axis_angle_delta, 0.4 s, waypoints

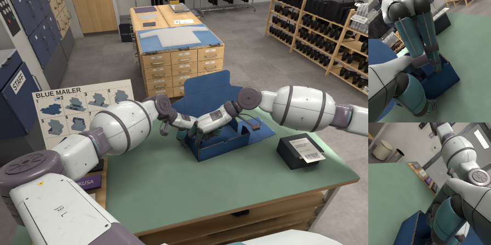R 705 84 912, 22 33 -92, -16 94 30, 0, tips 29 55 100, 26 61 154, 8 54 93. L 765 98 850, 7 -4 -100, -9 100 -5, 30, tips 22 -33 153, 30 -83 155, 6 -83 154. Base. Camera 89 253 1535, 76 -14 -64, -21 -98 -3

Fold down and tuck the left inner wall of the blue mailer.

right position: 0.2 -0.1 -2.0; rotation: -0.95 0.31 -0.08 0.8; thumb: 0.0 0.0 0.0; index: 0.1 -0.4 -0.1; middle: 0.0 0.0 0.0
left position: 0.0 0.2 -0.1; rotation: 0.72 0.24 0.65 2.3; gripper: 3.5; thumb: 0.0 0.3 0.0; index: 0.0 -0.3 0.0; middle: 0.0 -0.3 0.0
base: 0.0 0.0 0.0
